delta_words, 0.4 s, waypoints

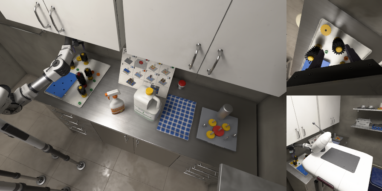R -509 973 1050, 0 100 1, 93 0 36, 68. Base. Camera 1124, 2 85 53, 100 -3 0

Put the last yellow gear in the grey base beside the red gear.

R left 48 down 69 away 39 ccw 5 B500500500
